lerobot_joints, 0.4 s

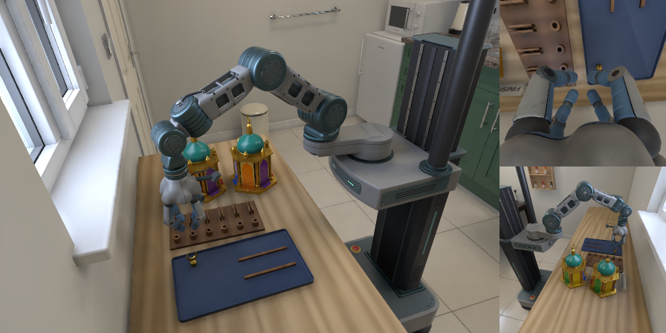R joints 11 -25 43 76 0 61 -24, 680 84 129, 0 0 -100, 79 61 -1, 32, tips 0 -26 157, 25 0 158, 0 25 157, -25 0 158. Torso joints 583. Base. Camera 664 800 730, -20 -82 -54, -96 28 -7
{"j1.pos": 10.6, "j2.pos": -24.9, "j3.pos": 43.3, "j4.pos": 76.5, "j5.pos": 0.3, "j6.pos": 60.6, "j7.pos": -23.9, "grip.pos": 20, "thumb_x.pos": 0.0, "thumb_y.pos": -25.6, "thumb_z.pos": 157.3, "index_x.pos": 25.0, "index_y.pos": 0.0, "index_z.pos": 157.6, "middle_x.pos": 0.0, "middle_y.pos": 25.4, "middle_z.pos": 157.4, "ring_x.pos": -25.3, "ring_y.pos": 0.0, "ring_z.pos": 157.6, "t1.pos": 583.1, "forward.pos": 0.0, "left.pos": 0.0, "turn_left.pos": 0.0}

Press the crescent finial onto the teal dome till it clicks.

{"j1.pos": 6.6, "j2.pos": -24.8, "j3.pos": 52.0, "j4.pos": 70.4, "j5.pos": 0.5, "j6.pos": 57.6, "j7.pos": -28.5, "grip.pos": 20, "thumb_x.pos": 0.0, "thumb_y.pos": -25.8, "thumb_z.pos": 157.4, "index_x.pos": 25.4, "index_y.pos": 0.0, "index_z.pos": 157.7, "middle_x.pos": 0.0, "middle_y.pos": 25.7, "middle_z.pos": 157.9, "ring_x.pos": -25.7, "ring_y.pos": 0.0, "ring_z.pos": 157.7, "t1.pos": 583.1, "forward.pos": 0.0, "left.pos": 0.0, "turn_left.pos": 0.0}
